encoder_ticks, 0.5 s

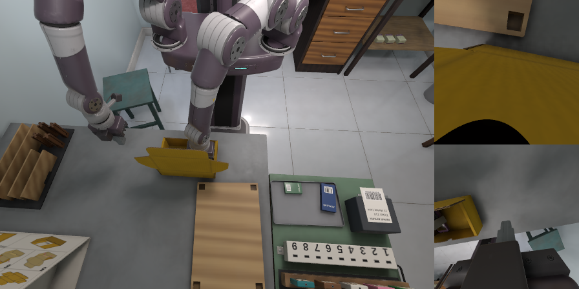R joints 24 29 29 101 -1 21 -23, 395 -338 153, 0 -1 -100, -1 -100 1, 0. L joints -36 60 19 83 1 17 36, 398 -58 24, 0 -1 -100, 1 -100 1, 46. Torso joints 778. Base. Camera 713 34 799, -45 -4 -89, -7 100 -1
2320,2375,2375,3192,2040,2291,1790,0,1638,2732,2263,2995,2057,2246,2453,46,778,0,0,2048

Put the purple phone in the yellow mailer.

2319,2376,2375,3192,2040,2292,1790,0,1638,2742,2264,2989,2057,2240,2453,38,778,0,0,2048
